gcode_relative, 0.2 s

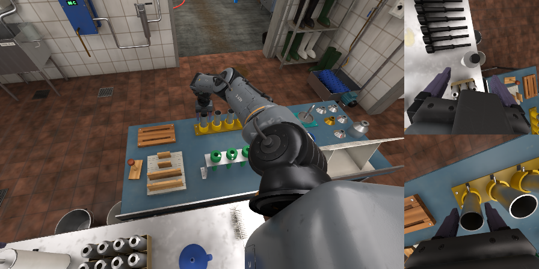R 248 -792 125, 0 0 -100, -99 -15 0, 59. L 667 -1 425, 40 -14 -90, -7 -99 12, 94. Base. Head -83 54. Camera 169 -73 934, 7 -59 -80, -99 -12 0

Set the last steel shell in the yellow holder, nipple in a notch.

T1 G91 G1 X0.2 Y-0.4 Z1.9 A0.0 B0.0 C0.0 S66.2
